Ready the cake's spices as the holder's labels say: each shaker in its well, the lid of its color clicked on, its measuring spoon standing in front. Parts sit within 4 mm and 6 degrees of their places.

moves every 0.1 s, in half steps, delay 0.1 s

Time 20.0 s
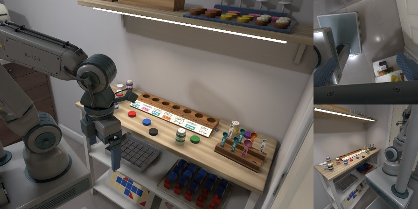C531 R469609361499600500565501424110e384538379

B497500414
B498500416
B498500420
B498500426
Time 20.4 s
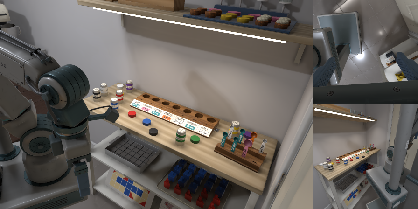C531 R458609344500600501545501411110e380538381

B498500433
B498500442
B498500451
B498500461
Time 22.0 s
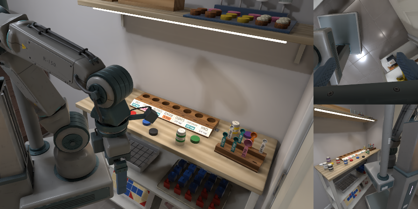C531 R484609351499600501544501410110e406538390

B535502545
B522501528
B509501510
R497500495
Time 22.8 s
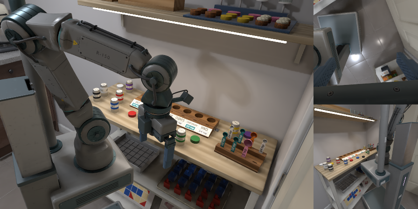C531 R504610368499600500555501417110e422538395

B500500500
E510502
E536508
E570516
E601523
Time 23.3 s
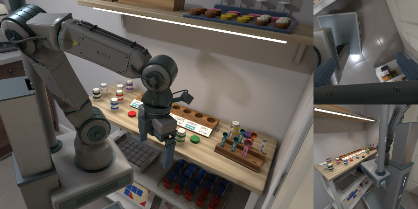C531 R504610368499600500555501417110e422538395

E615527
E609525
E582519
hold
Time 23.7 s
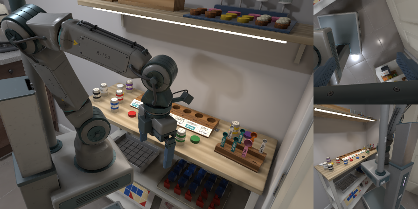C531 R504610368499600500555501417110e422538395

hold
hold
hold
hold
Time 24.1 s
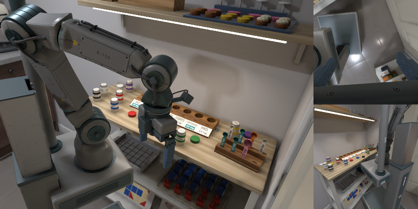C531 R504610368499600500556501417110e422538395

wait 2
R504504510
R510510524500500500460
R518520547500500500460
R525530568500500500463
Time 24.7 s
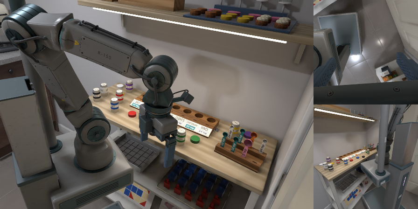C531 R505610370499600500556501417103e422537396

R530538585500498500500
R535542595
R536544599500498500500
R537544601501498499500
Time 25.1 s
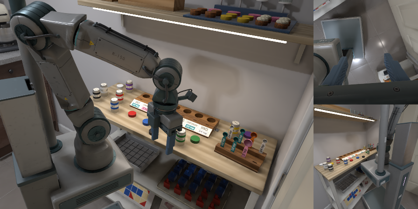C531 R511617386499600500556501417066e427536398

R539542599501498499500
R539542599501498499500
R537544601
R536544599501498499500
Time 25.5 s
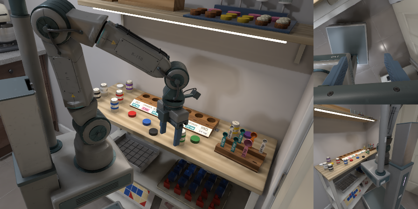C531 R518626406499600500557500418066e438533404

R536542599501498499500
R536542599
R537542601500496500500
R537542598
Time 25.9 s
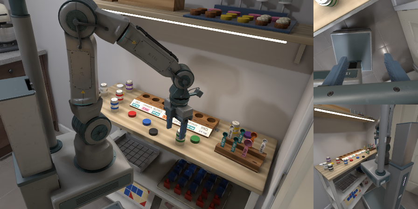C531 R525635426499600500558500419066e450531415

R537544598
R537542598501498499500
R533540591
R530534579
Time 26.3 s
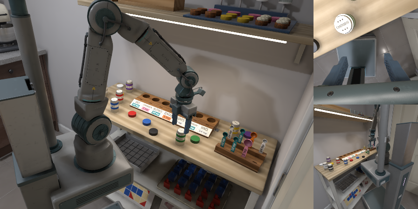C531 R532644446499600500559500420066e464533430

R522524557
R514516537
R506506517
R503502506
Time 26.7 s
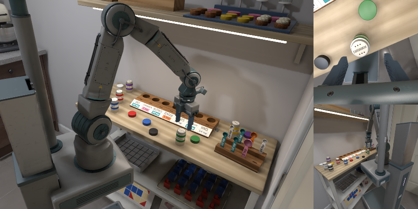C531 R537650459499600500560500420066e471537439

hold
hold
hold
R496512507
R491524514
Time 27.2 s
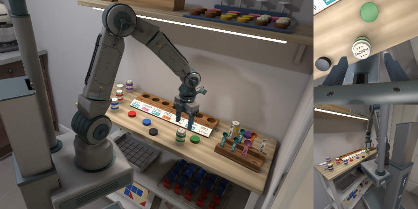C531 R537650459500600500560500420066e471537440

R493540513
R496548504
R499552499
R500548500
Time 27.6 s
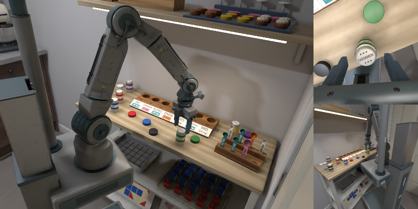C531 R536658461499600500560500420066e474539443

R500538500
R500526500
hold
hold
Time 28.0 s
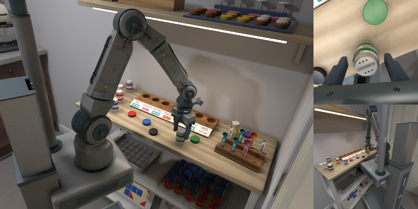C531 R536665461499600500560500420066e479541446

hold
R500500500499500499460
R500500500499500499460
R500500500500498500460
hold
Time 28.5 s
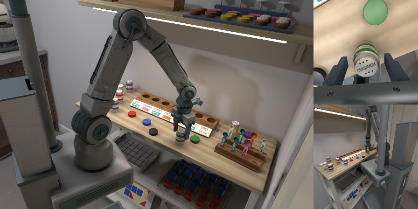C531 R536665461500600499560500420066e479541447

hold
R500500500500500500460
R500500500500500500490
R500500500500500500490
R500494500500502500490
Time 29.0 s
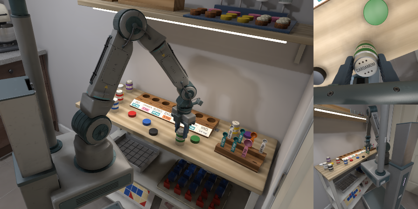C531 R536665461500600500560500420044e479541447

R500482500
R506470509500500500500e482494498
R514464523500498500500e484496504
R528462545500496500500
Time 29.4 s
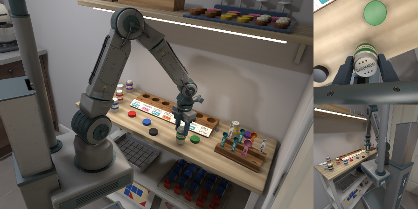C531 R537661462500600500560500420044e477540446

R542460568500494500500
R552464584500492500500
R554470592500492500500
R557478592501492499500
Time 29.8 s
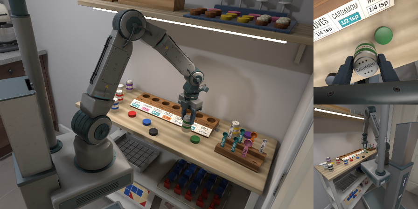C531 R545654476500600500564500423044e478542451

R559486594501494499500
R559496594501494499500
R559506594500492500500
R554512590500492500500
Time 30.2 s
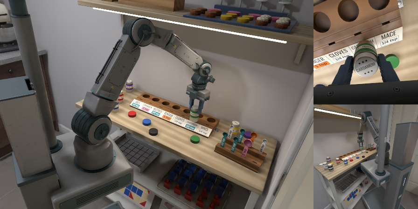C531 R556652495500600500567500426044e485550460

R550514582501494499500
R539512565501496499500
R527508544
R515504524
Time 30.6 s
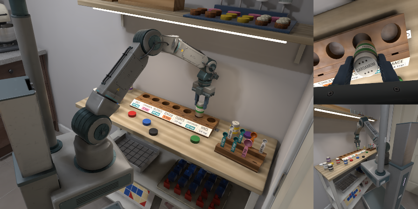C531 R566654511500600500570500429044e494561470

hold
hold
hold
hold
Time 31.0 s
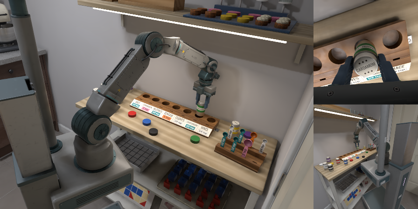C531 R567655513500600500570500429044e496564471

R497512503
R494524506e497508514
R494530506
R499528501
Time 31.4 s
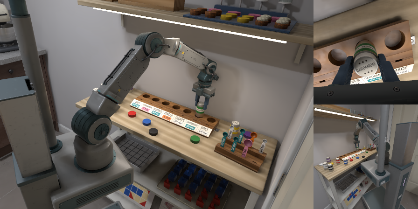C531 R566658513500600500570500429044e496565472

R500528497
R501528499
R500524500
R500516500
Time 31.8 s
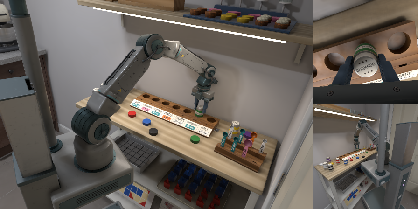C531 R566663513500600500570500429044e497567474

hold
hold
R500506500
R500496500
R499470499
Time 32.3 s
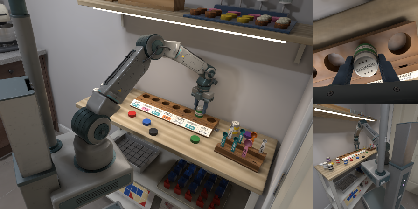C531 R566664513500600500570500429044e497567474

R499444499
R499452499
hold
R501502501
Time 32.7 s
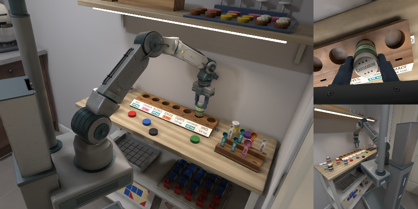C531 R566656513500600500570500429044e495564473

hold
hold
R501504499
R501510499
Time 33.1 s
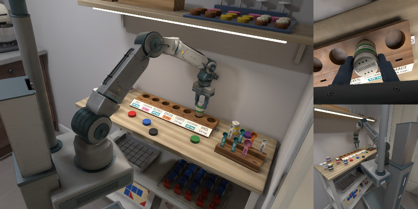C531 R566656513500600500570500429044e495564473

R500520500
R500526500
R499528499
R500526497
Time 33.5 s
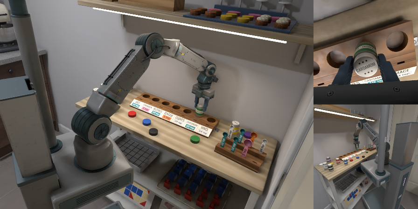C531 R566661513500600500570500429044e496566473

R500522500
R500516500
hold
R500508500
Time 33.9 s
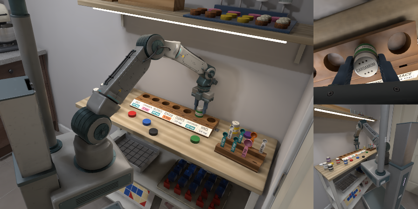C531 R566664513500600500570500429044e497567474

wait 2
R500506500
R500504500500498500512
hold
R500502500
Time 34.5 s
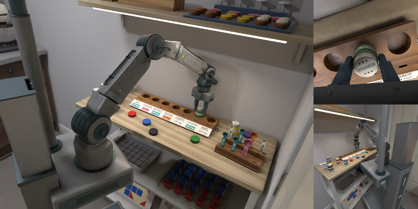C531 R566664513500600500571500429056e497567474

hold
hold
R500490500
R500478500
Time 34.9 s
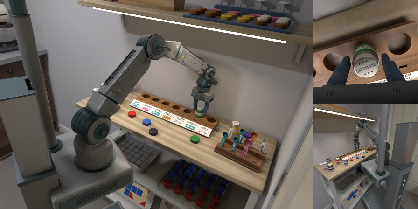C531 R566664513500600500571500429056e497567474

R500464500
R501458499
R511448492500504500500
R524442479499506499510
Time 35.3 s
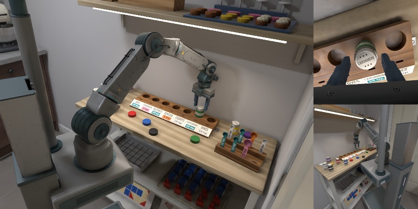C531 R566657513500600500571500429056e496565473

R546452464499506499500
R563472450500508500500
R580496436500510503500
R590512429500510500500
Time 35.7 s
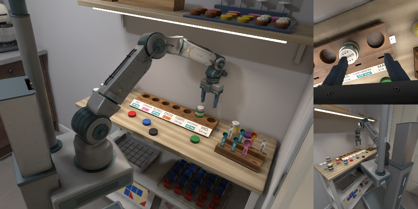C531 R576648505500600500567500425066e499564469

R593522426500510500500
R591524427500510500500e564556479
R587522431500510500500
R578520440499508499500
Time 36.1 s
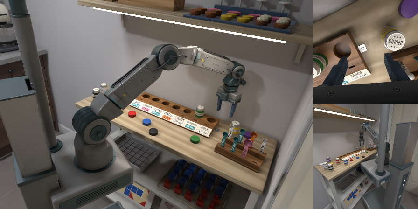C531 R595652491500600500561500421066e512573464

R557514455500506500500
R536510471500504500500
R516504487
hold
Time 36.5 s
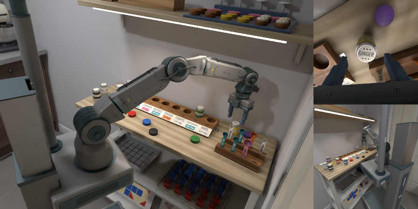C531 R605655483500600500558500419066e521583459

hold
R503520503
R506542506
R504554507
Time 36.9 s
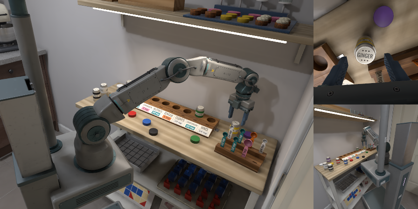C531 R606657483500600500558500419066e522584459

R503548503
R500534500
R500522500
R500508500
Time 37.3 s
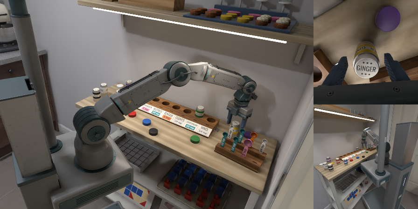C531 R606666483500600500558500419066e524588460

hold
hold
R500500500500500500460
R500500500500500500460
R500500500500500500460
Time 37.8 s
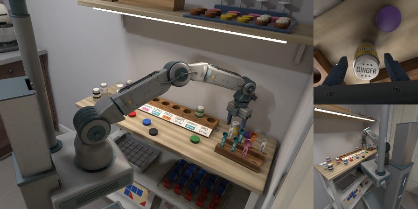C531 R606667483500600500558500419066e524589460

R500500500500500500460
R500498500500500500490
R500488500500500500490
R499474499500500500490
R492456500501498499500
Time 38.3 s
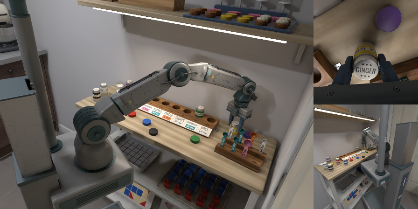C531 R606666484500600500558500419044e524588460

R480444500
R458444502500496500500
R433454504499492501500
R408470506499490501500
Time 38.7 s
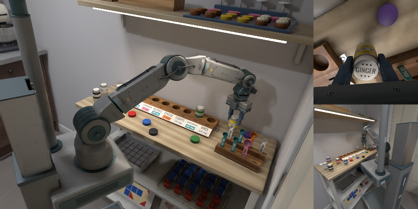C531 R602657483500600500559500419044e519580460

R392484505500490500500
R387494505500490500500
R385498506500490500500
R388500512499490501500
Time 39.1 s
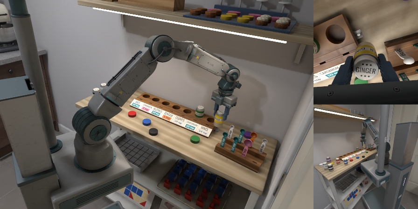C531 R582653485501600500565500424044e504562460

R394500520499490501500
R405500535500490503500e438466505
R416500549500490503500
R429500567500490500500
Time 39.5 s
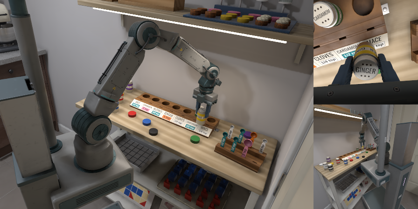C531 R561653488500600500570500429044e489551459

R438498583500490500500
R448500596500490500500
R455500603500490500500
R457500607500490500500
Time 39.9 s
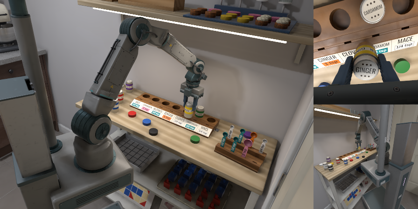C531 R548653504500600500575500434044e482551464

R458500606501490501500
R461506597501490501500
R468512585500492500500
R475518558
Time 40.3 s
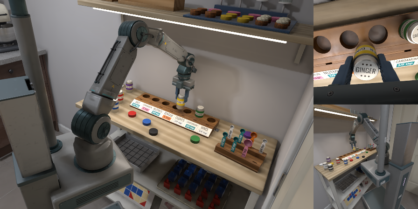C531 R539653525500600500579500439044e480555473

R487518532
R496512513
R500504503
hold
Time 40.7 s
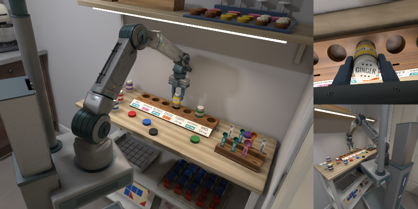C531 R536656533500600499580500441044e480559478

hold
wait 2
R500504497
R500510497
R500520497
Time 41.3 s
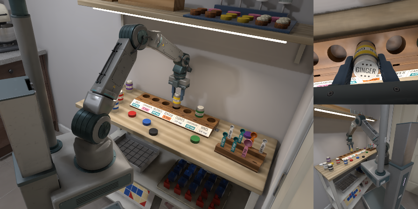C531 R536657533500600499580500440044e480559478

R500526497
R501528499
R500528500
R500522500
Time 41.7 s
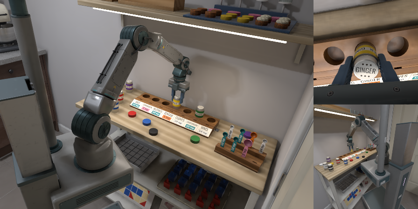C531 R536661533500600499580500440044e481561479

R500514500
R500506500
hold
hold
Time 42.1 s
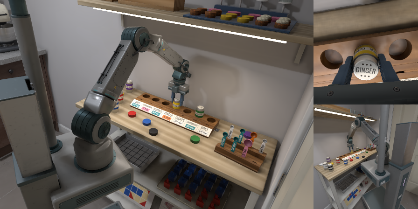C531 R536665533500600499580500440044e482562480

R500500500500498500512
hold
hold
hold
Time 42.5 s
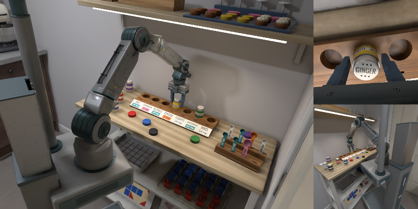C531 R536665533500600499581500441056e482562480

R500498500
R500488500
R500476500
R500462500
R497454500e483482491
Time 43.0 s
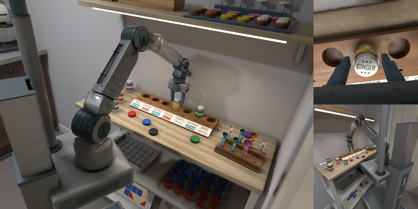C531 R536662533500600499581500441056e481561479

R483452506
R463456511500500500510
R433468521500498500500
R409482528500496500500
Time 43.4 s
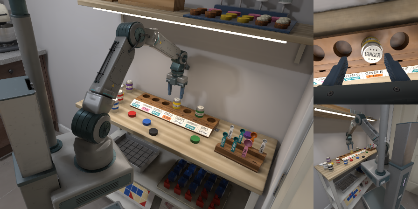C531 R531653534500600500581500441066e477557477

R392496533500494500500
R389502536500494500500
R389506536
R391506540501496501500
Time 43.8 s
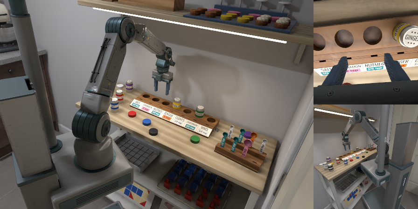C531 R510652541500600499583499444066e467553476

R395506547501494501500
R401506556500494500500
R409506570500494500500
R417508581500494500500
